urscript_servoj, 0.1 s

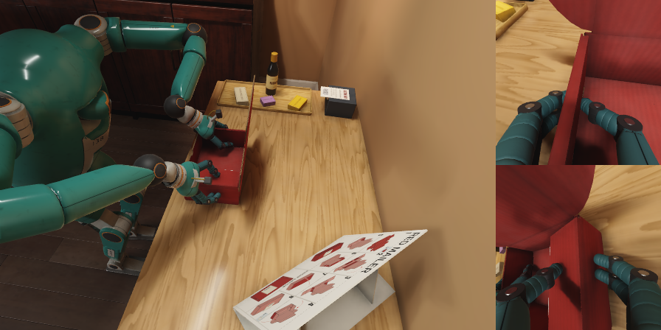R joints 111 87 -99 124 -116 27 -1, 538 -170 854, 50 47 -73, -2 -84 -54, 43, tips 0 -30 145, 12 29 146, -12 30 146. L joints 107 44 -92 116 -144 90 20, 552 70 801, 70 13 -70, 12 -99 -7, 4, tips 0 9 143, 12 -11 146, -12 -12 145. Torso joints 384. Base. Camera 660 -677 1499, -4 68 -73, 100 8 3
servoj([1.9363, 1.5186, -1.7248, 2.1630, -2.0332, 0.4767, -0.0190]) # right
rq_move(168) # right
set_thumb([0.000, -0.030, 0.145]) # right
set_index([0.012, 0.029, 0.146]) # right
set_middle([-0.012, 0.030, 0.146]) # right
servoj([1.8600, 0.7656, -1.6100, 2.0272, -2.5218, 1.5739, 0.3435]) # left
rq_move(248) # left
set_thumb([0.000, 0.009, 0.143]) # left
set_index([0.012, -0.011, 0.146]) # left
set_middle([-0.012, -0.012, 0.145]) # left
set_torso([0.384])
set_base([0.000, 0.000, 0.0000])

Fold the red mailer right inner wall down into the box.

servoj([1.8816, 1.4538, -1.6617, 2.2236, -2.3368, 0.6840, 0.2233]) # right
rq_move(172) # right
set_middle([-0.012, 0.027, 0.146]) # right
servoj([1.8532, 0.7576, -1.6175, 2.0127, -2.5233, 1.5750, 0.3463]) # left
rq_move(255) # left
set_thumb([0.000, -0.007, 0.134]) # left
set_index([0.012, 0.003, 0.140]) # left
set_middle([-0.012, 0.002, 0.139]) # left
